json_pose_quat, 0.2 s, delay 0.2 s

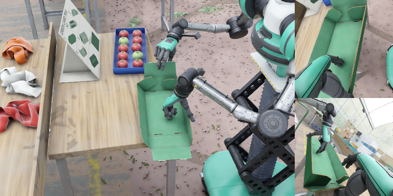R 450 -171 109, 31 39 -87, 52 69 50, 68, tips 15 5 124, 24 87 125, 6 87 125, -10 40 66, -21 39 60. L 438 99 36, -21 26 -94, -62 71 33, 96, tips 17 13 123, 24 -106 124, 6 -102 126, -10 -40 66, -21 -39 59. Base. Camera 729 1179 1003, -11 -78 -61, -99 16 -2
{"right": {"position": [0.450, -0.171, 0.109], "rotation": [0.091, 0.308, 0.916, 0.241], "gripper": 0.068, "thumb": [0.015, 0.005, 0.124], "index": [0.024, 0.087, 0.125], "middle": [0.006, 0.087, 0.125], "ring": [-0.010, 0.040, 0.066], "little": [-0.021, 0.039, 0.060]}, "left": {"position": [0.438, 0.099, 0.036], "rotation": [0.052, 0.348, -0.922, -0.161], "gripper": 0.096, "thumb": [0.017, 0.013, 0.123], "index": [0.024, -0.106, 0.124], "middle": [0.006, -0.102, 0.126], "ring": [-0.010, -0.040, 0.066], "little": [-0.021, -0.039, 0.059]}, "base": [0.000, 0.000, 0.000]}

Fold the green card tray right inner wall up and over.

{"right": {"position": [0.451, -0.170, 0.108], "rotation": [0.090, 0.308, 0.915, 0.243], "gripper": 0.064, "thumb": [0.015, 0.008, 0.124], "index": [0.023, 0.087, 0.126], "ring": [-0.011, 0.040, 0.066], "little": [-0.021, 0.039, 0.059]}, "left": {"position": [0.441, 0.109, 0.026], "rotation": [0.061, 0.279, -0.939, -0.191], "thumb": [0.012, 0.010, 0.123], "index": [0.023, -0.107, 0.124], "middle": [0.007, -0.112, 0.125]}}
